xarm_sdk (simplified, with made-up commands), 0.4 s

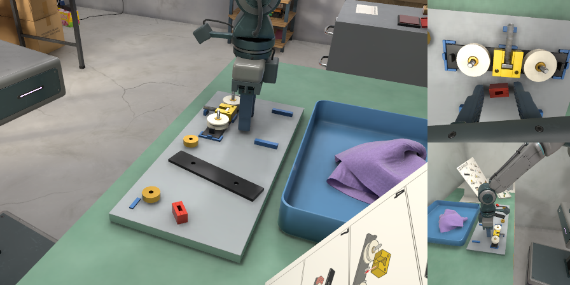R 577 275 33, 0 0 -100, -33 95 0, 42. Camera 844 -314 394, -41 73 -55, 86 51 3
arm.set_servo_cartesian([576.9, 274.6, 32.6, -180.0, 0.0, -161.0])
arm.set_gripper_position(326)

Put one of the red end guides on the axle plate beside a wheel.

arm.set_servo_cartesian([576.9, 274.8, 31.7, -180.0, 0.1, -160.9])
arm.set_gripper_position(109)
